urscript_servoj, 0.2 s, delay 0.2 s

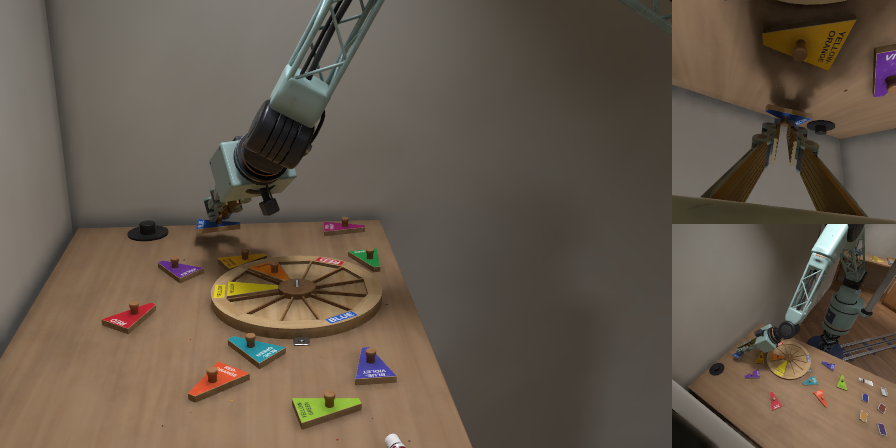R joints -29 53 98 78 -40 -36, 986 290 69, 73 -32 -60, 40 92 0, 13. Torso joints 143. Base. Camera -56 1311 577, 56 -75 -35, -80 -60 0
servoj([-0.5098, 0.9264, 1.7132, 1.3619, -0.7028, -0.6277])
rq_move(236)
set_torso([0.143])
set_base([0.000, 0.000, 0.0000])

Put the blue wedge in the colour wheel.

servoj([-0.4745, 0.8253, 1.9365, 0.8364, -0.6332, -0.3317])
rq_move(255)
